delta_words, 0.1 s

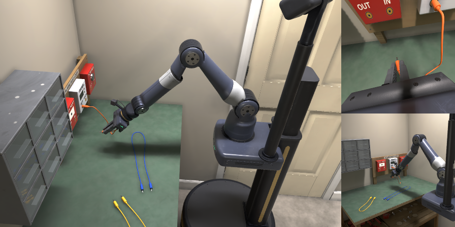R -271 936 1105, -74 67 -6, -13 -5 99, 11. Base. Camera 1065, 3 60 80, 100 -4 0

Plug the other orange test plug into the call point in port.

R left 6 up 9 cw 2 close 11 B500500500
